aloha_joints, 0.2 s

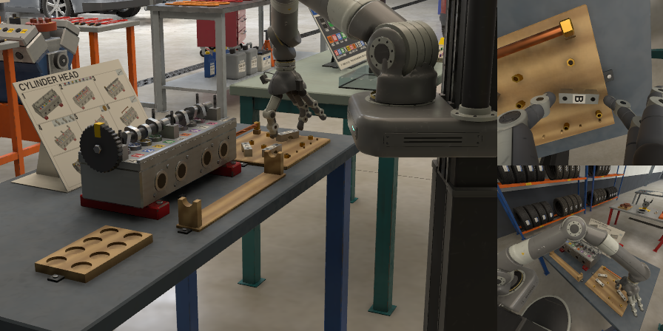R joints 49 63 -36 72 18 65 30, 290 -642 50, -4 -3 -100, -73 -69 4, 88, tips 0 -57 176, 30 122 159, 0 54 178, -30 125 157. Torso joints 806. Base. Camera 327 1646 614, 3 -96 -29, -100 -3 -1
[0.859, 1.106, -0.620, 1.250, 0.322, 1.128, 0.522, 0.58, 0.000, -0.057, 0.176, 0.030, 0.122, 0.159, 0.000, 0.054, 0.178, -0.030, 0.125, 0.157, 0.806, 0.000, 0.000, 0.000]

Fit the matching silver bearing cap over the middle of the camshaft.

[0.863, 1.121, -0.613, 1.248, 0.336, 1.108, 0.525, 0.57, 0.000, -0.057, 0.175, 0.030, 0.126, 0.156, 0.000, 0.054, 0.178, -0.030, 0.125, 0.157, 0.806, 0.000, 0.000, 0.000]
